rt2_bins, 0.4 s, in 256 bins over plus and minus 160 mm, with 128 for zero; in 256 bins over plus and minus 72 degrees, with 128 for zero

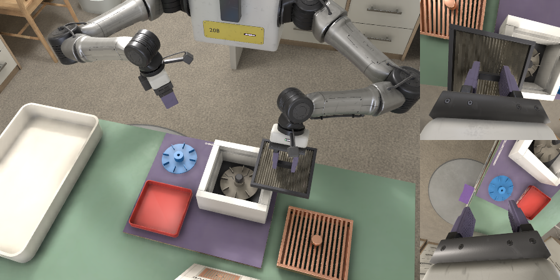R 423 -112 229, 2 22 -97, 76 64 16, 66. L 524 257 150, 45 0 -89, 1 -100 0, 39. Base. Camera 1107 296 1062, -54 -23 -81, -29 95 -8

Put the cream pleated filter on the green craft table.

0 128 128 128 128 128 128 76 112 194 125 128 128 128 255 128 128 128
